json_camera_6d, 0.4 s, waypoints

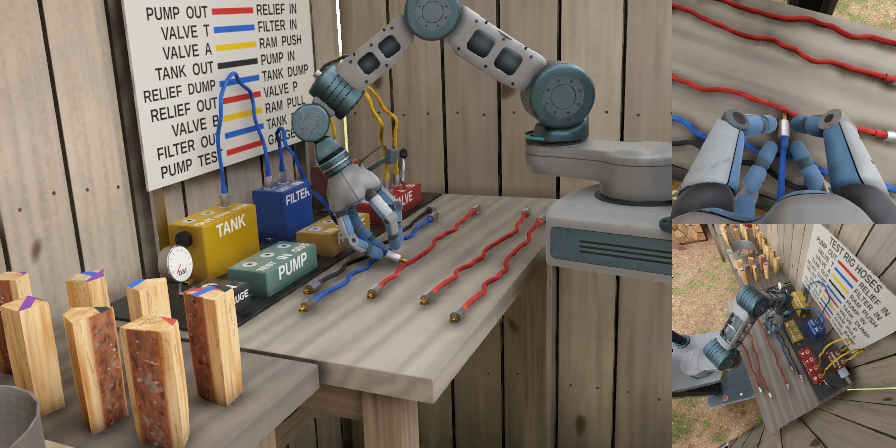R 92 35 1416, 53 84 13, -72 53 -46, 33, tips 0 -26 158, 26 0 157, 0 26 158, -26 0 158. Base. Camera 445, -7 -96 -26
{"arm": {"position": [0.092, 0.035, 1.416], "rotation": [0.452, -0.149, -0.879, -0.715, 0.529, -0.457], "gripper": 0.033, "thumb": [0.000, -0.026, 0.158], "index": [0.026, 0.000, 0.157], "middle": [0.000, 0.026, 0.158], "ring": [-0.026, 0.000, 0.158]}, "base": [0.000, 0.000, 0.000]}

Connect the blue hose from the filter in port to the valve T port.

{"arm": {"position": [0.092, 0.039, 1.417], "rotation": [0.457, -0.144, -0.878, -0.720, 0.520, -0.460], "gripper": 0.026, "thumb": [0.000, -0.021, 0.158], "index": [0.022, 0.000, 0.157], "middle": [0.000, 0.020, 0.158], "ring": [-0.020, 0.000, 0.158]}, "base": [0.000, 0.000, 0.000]}
